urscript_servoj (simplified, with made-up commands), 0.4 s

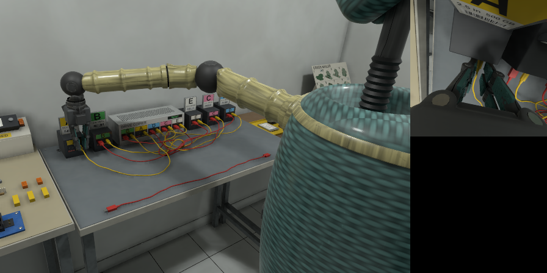R joints 96 29 78 66 -82 -84 65, 952 -191 68, 1 0 -100, -49 -87 0, 17. Torso joints 565. Base. Camera 113 577 598, 36 -84 -41, -91 -42 6
servoj([1.6835, 0.5021, 1.3700, 1.1450, -1.4282, -1.4747, 1.1352])
rq_move(217)
set_torso([0.565])
set_base([0.000, 0.000, 0.0000])

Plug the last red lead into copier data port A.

servoj([1.7212, 0.6344, 1.3764, 1.3494, -1.4408, -1.4907, 1.2238])
rq_move(156)
set_base([0.000, 0.000, -0.0003])
